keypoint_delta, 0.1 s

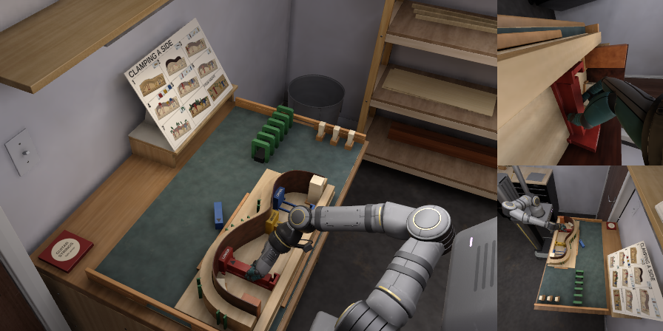R 11 1060 684, -53 81 26, -43 2 -90, 11, tips 12 23 104, 12 55 105, 6 37 53. Base. Camera 1105, 0 69 72, 100 -1 0

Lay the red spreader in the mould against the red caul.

R500500500501500504498500496t500497500i500503500m500500500 B500500500
